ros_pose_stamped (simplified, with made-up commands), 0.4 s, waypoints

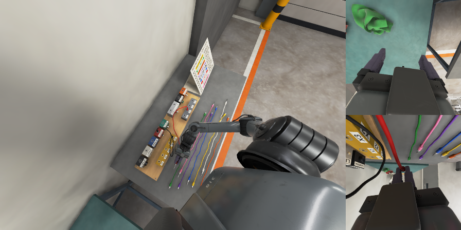R 174 -56 107, -21 72 -66, -89 -42 -18, 12. L 166 627 223, 0 0 -100, 0 -100 0, 94. Base. Head -45 68. Camera 200 -40 975, 26 -26 -93, -71 -71 0
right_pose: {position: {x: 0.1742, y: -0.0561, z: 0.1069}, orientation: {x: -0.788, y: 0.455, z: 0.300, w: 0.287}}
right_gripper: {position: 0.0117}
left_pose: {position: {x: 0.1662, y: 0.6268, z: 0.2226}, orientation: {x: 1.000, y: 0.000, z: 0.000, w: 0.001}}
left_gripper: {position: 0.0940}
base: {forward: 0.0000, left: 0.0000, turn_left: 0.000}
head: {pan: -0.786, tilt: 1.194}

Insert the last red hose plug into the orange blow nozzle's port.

right_pose: {position: {x: 0.2262, y: -0.1168, z: 0.2025}, orientation: {x: -0.836, y: 0.423, z: 0.104, w: 0.333}}
right_gripper: {position: 0.0000}
left_pose: {position: {x: 0.1664, y: 0.6267, z: 0.2226}, orientation: {x: 1.000, y: 0.000, z: 0.000, w: 0.000}}
base: {forward: -0.0001, left: 0.0001, turn_left: 0.000}
